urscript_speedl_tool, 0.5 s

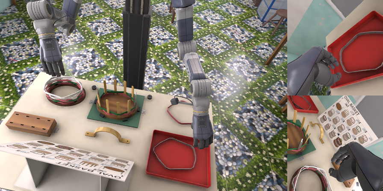R -309 595 605, 0 100 0, 34 0 -94, 17, tips 15 31 124, 21 63 126, 4 63 125, -13 63 121, -28 66 109. L 277 742 370, 16 99 -4, 1 4 100, 17, tips 15 -31 124, 21 -63 126, 4 -63 125, -13 -63 121, -28 -66 110. Base. Camera 813, 6 77 63, 100 -7 0

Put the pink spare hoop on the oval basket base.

speedl(in_tool([0.000, 0.000, 0.001, 0.00, 0.00, 0.00]), a=5) # right
rq_move(210) # right
set_thumb([0.000, 0.000, 0.000]) # right
set_index([0.000, 0.000, 0.000]) # right
set_middle([0.000, 0.000, 0.000]) # right
set_ring([0.000, 0.000, 0.000]) # right
set_little([0.000, 0.000, 0.000]) # right
speedl(in_tool([-0.066, 0.202, 0.027, -0.07, -0.02, -0.04]), a=5) # left
rq_move(209) # left
set_thumb([0.000, 0.000, 0.000]) # left
set_index([0.000, 0.000, 0.000]) # left
set_middle([0.000, 0.000, 0.000]) # left
set_ring([0.000, 0.000, 0.000]) # left
set_little([0.000, 0.000, 0.000]) # left
set_base([0.000, 0.000, 0.000])
